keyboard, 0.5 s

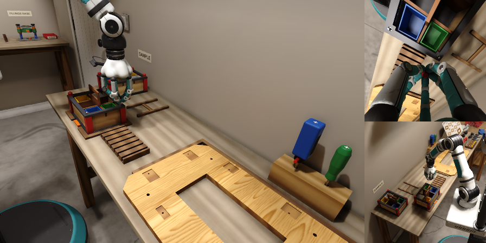R -213 344 734, 0 100 1, 96 0 27, 14, tips 0 -14 146, 14 -5 146, 9 13 145, -9 12 146, -13 -4 145. Base. Camera 484, 3 51 86, 100 -7 0

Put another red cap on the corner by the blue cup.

> a99 f13 s41 x14 thumb -1 -2 2 index 3 -1 2 middle 2 3 2 ring -2 3 1 little -3 0 2
